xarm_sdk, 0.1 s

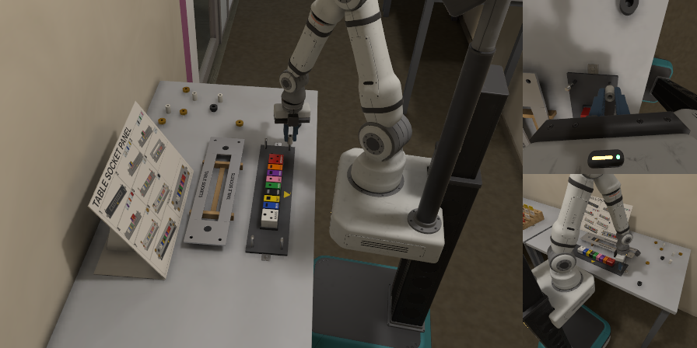R 338 -164 64, 0 0 -100, -96 -26 0, 17. Base. Camera 179 1176 1145, 14 -72 -68, -98 -20 1
arm.set_servo_cartesian([338.2, -164.5, 63.6, 180.0, 0.1, -74.8])
arm.set_gripper_position(128)
base.move(0.0, 0.0, 0.0)

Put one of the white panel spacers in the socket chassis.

arm.set_servo_cartesian([338.2, -164.5, 57.7, 180.0, 0.0, -74.8])
arm.set_gripper_position(4)
base.move(0.2, 0.0, 0.0)
